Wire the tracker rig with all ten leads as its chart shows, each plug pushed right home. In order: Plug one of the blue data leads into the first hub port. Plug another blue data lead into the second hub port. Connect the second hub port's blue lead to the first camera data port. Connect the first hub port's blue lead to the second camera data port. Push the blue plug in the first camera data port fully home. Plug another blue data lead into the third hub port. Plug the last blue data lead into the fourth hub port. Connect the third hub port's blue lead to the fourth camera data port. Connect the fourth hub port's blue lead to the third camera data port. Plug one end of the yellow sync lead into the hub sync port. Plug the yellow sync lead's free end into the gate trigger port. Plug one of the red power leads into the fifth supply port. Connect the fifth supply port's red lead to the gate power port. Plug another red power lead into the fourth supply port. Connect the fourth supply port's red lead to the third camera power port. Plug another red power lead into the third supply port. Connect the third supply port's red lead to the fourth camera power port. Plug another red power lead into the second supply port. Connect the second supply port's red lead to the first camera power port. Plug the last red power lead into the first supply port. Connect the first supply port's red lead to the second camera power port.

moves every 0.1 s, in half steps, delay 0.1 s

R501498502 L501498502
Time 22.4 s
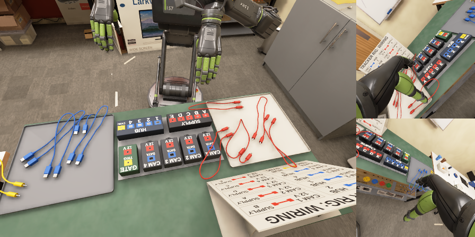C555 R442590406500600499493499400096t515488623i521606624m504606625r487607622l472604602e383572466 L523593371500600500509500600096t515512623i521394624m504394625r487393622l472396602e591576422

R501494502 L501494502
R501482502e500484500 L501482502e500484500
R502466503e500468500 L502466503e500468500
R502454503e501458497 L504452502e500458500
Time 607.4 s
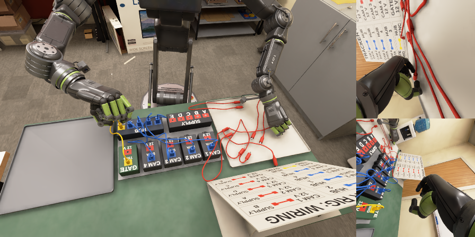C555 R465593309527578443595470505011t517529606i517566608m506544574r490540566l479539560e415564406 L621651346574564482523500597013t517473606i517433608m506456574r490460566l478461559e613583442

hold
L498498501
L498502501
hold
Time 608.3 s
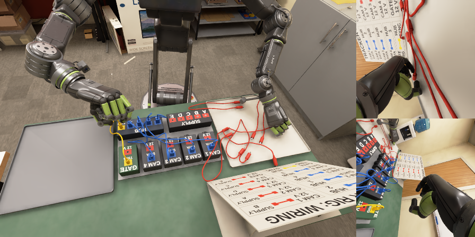C555 R465593309527578443595470505011t517529606i517566608m506544574r490540566l479539560e415564406 L621652346575564482523501597013t516473606i517433607m506457574r490460566l478461559e613583442

hold
L501502502t502500501
L506500501
hold
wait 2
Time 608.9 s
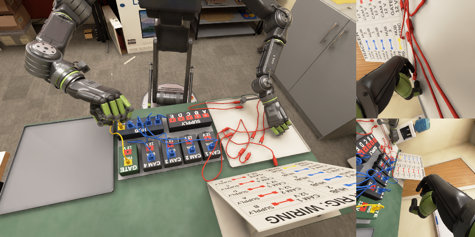C555 R465593309527578443595470505011t517529606i517566608m506544574r490540566l479539560e415564406 L622652346574564482523500597013t517473606i517433608m506457574r490460566l478461559e613583442

Lt501495500i501505500
hold
hold
Li500505500
Li500505500
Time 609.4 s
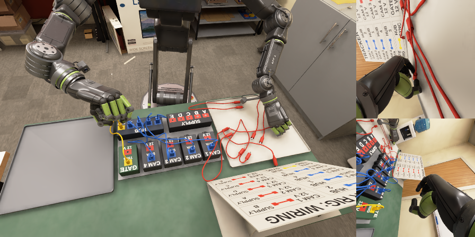C555 R465593309527578443595470505011t517529606i517566608m506544574r490540566l479539560e415564406 L622652346574564482523501597008t517469606i518436608m506457574r490460566l478461559e613583442

Lt500502500i500505500
Lt500503500i501505500
L500502504502500499500i501505500
Li501506500
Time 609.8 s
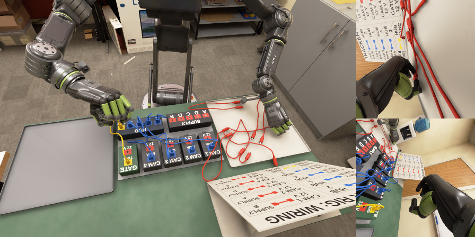C555 R465593309527578443595470505011t517529606i517566608m506544574r490540566l479539560e415564406 L622652345574564482523501597007t517471606i518440608m506457574r490460566l478461559e613583442

Li501506499
Li501506499
Li501506499
Li501506499
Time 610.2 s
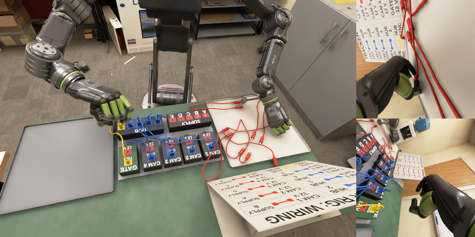C555 R465593309527578443595470505011t517529606i517566608m506544574r490540566l479539560e415564406 L622652345574564482523500597007t517471606i519443609m506457574r490460566l478461559e613583442

Lt500498500i500504498
Lt501492498i502508495m500500497r500500498l501500498
Lt502486495i503512492r500500497
Lt502487494i503513491m500500497r500500497l501500497
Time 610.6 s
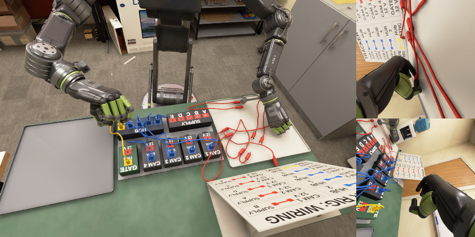C555 R465593309527578443595470505011t517529606i517566608m506544574r490540566l479539560e415564406 L622651345575564482523500597003t518469606i519445608m506456573r490460565l479461558e613583442

L500500504t501488494m500500497r500500497
L500494504m500500497r500500497l501500498
L499486503m500500497r500500497l501499498
L501474502t500491494i503513491m500500497r500500497l500500498
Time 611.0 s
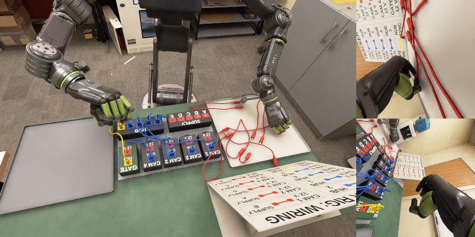C555 R465593309527578443595470505011t517529606i517566608m506544574r490540566l479539560e415564406 L622651346574564483523500597002t518467607i518444609m507456569r490460561l479461556e613583442

L499464503t500496496i502510494m500500497l500500498
L499464503t500497497i502508495m500500497r500499497l500500498
L498472501m500500497l500499498
L498482501t499497497m500500497
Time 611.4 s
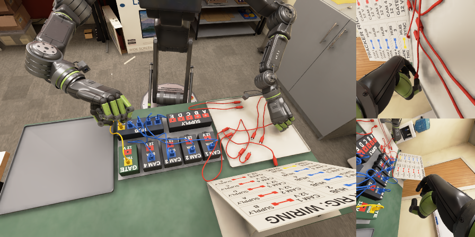C555 R465593309527578443595470505011t517529606i517566608m506544574r490540566l479539560e415564406 L622645346575564482523500597002t519467607i519444609m507456566r490460558l479460553e615580443

Lm500499498r499499499l500499499
hold
L498496501
Lr500498499l500499499
hold
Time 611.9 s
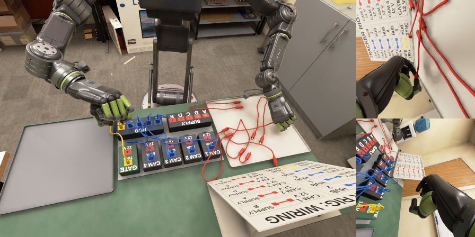C555 R465593309527578443595470505011t517529606i517566608m506544574r490540566l479539560e415564406 L622644346575564482523500597002t518467607i519444609m507455563r490457556l478458551e616579443

R498500504 L497494502
R495506508494500499500 L487486498500498504500
R494514513486498497500 L474472492502494511500
R491524520478498495500 L453452485503488520500
R489534523471496492500 L438436480503482524500e488486465
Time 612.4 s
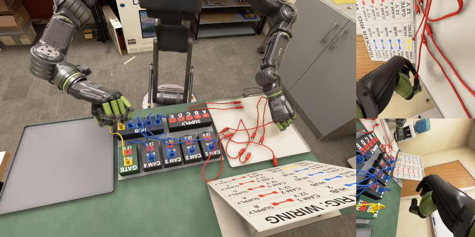C555 R465595311529573438595469508011t517529606i517566608m506544574r490540566l479539560e413567408 L618640345571569486520500598002t518467607i519444609m507455563r490457556l478458551e616578442

R486538527467496492500 L430430478502480527500
R488538526466496495500 L429432476503480528500i501509495
R491528520475496497500 L428444479503482531500i501508495
R494518513485496498500 L429456480500482531500
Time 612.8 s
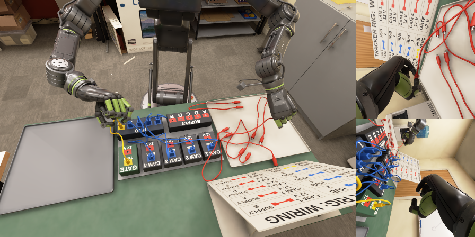C555 R462604315535554423593468519011t517529606i517566608m506544574r490540566l479539560e406583418 L601625339554584497504501600002t518467607i519444609m507455563r490457556l478458551e611576433

R498508508492498498500 L428474483499480529500
L428488483499480529500
L427494484497480530500
L428496486495480529500
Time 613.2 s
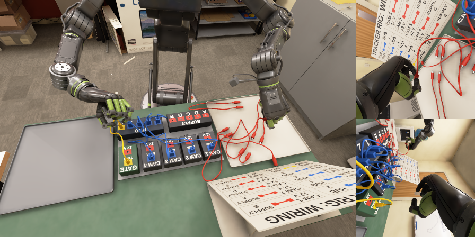C555 R462605316536551422592467521011t517529606i517566608m506544574r490540566l479539560e406585419 L586622335536593503491501600002t518467607i519444609m507455563r490457556l478458551e606578427

L428496486494480528500
L428496486494480528500e465512474
L426496491492480529500
L423498498491480527500
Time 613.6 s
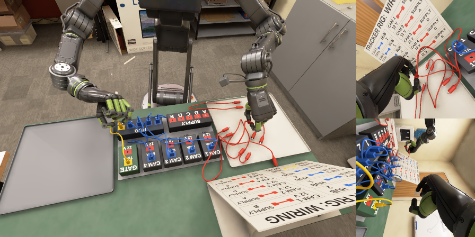C555 R462605316536551422592467521011t517529606i517566608m506544574r490540566l479539560e406585419 L567622332512599502473502596002t518467607i519444609m507455563r490457556l478458551e596582420

L418498508489478528500
L413498516488478526500
L411498520487478525500
L410498522487478525500
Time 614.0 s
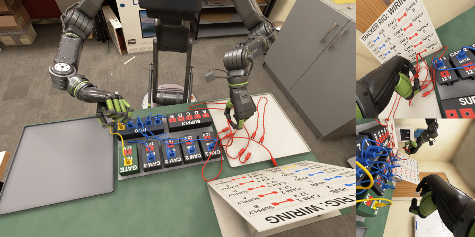C555 R462605316536551422592467521011t517529606i517566608m506544574r490540566l479539560e406585419 L548622334492599493457503590002t518467607i519444609m507455563r490457556l478458551e589589419

L410500522487478525500e457532499
L410500522486478523500e452532499
L410500522485476521500e446534500
L410500522483476522500e441534504
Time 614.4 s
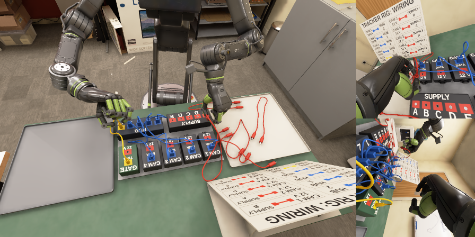C555 R462605316536551422592467521011t517529606i517566608m506544574r490540566l479539560e406585419 L530622337479596482443503582002t518467606i519444609m507455563r490457556l478458551e582595419

L410500525483478522500e438534506
L413504526482478520500e435534509
L425512523479478520500e440534516
L438522522478478518500e449534524
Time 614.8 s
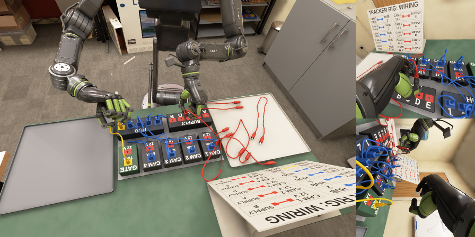C555 R462605316536551422592467521011t517529606i517566608m506544574r490540566l479539560e406585419 L510623341468588464429503571002t518467606i519444609m507455563r490457556l478458551e569603421

L457536522480478517500e460534530
L470542521480478517500t500495497i501510495e469532533
L482534516484484512500
L488522512488490507500
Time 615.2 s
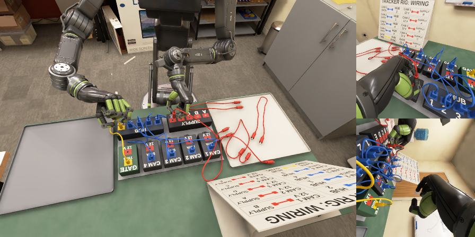C555 R462605316536551422592467521011t517529606i517566608m506544574r490540566l479539560e406585419 L501630345465577447418503558002t518467607i519444609m507455563r490457556l478458551e560610427

L494510506
hold
hold
hold
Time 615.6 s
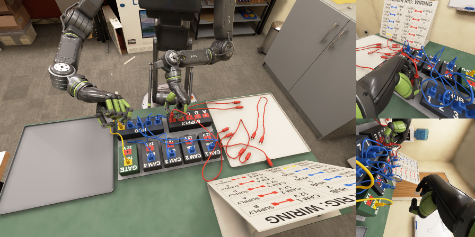C555 R462605316536551422592467521011t517529606i517566608m506544574r490540566l479539560e406585419 L500633345465574443416503555002t518467607i519444609m507455563r490457556l478458551e557612430

hold
hold
L506498501
hold
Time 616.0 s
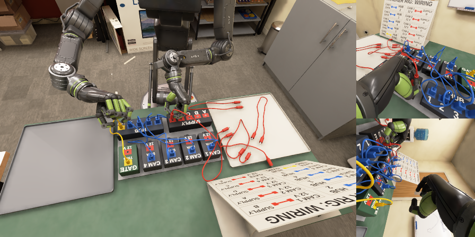C555 R462605316536551422592467521011t517529606i517566608m506544574r490540566l479539560e406585419 L500633345465574443416503555002t518467607i519444609m507455563r490457556l478458551e558612430

hold
hold
L502504503506498494500
L503510508510498489500
